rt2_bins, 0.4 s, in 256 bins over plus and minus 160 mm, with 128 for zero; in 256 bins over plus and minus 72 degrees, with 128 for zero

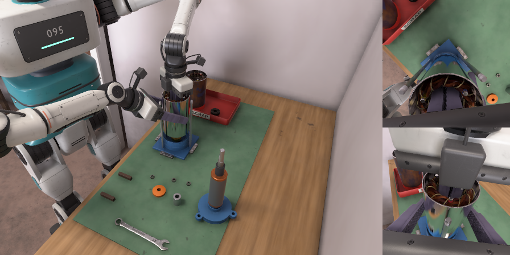R 410 212 153, 22 78 -59, 96 -27 0, 91. L 410 212 138, 0 -1 -100, 96 -29 0, 3. Base. Camera 925 -343 737, -47 59 -65, 77 64 2

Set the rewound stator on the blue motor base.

0 129 128 126 128 128 128 94 128 128 125 128 128 128 227 128 128 128
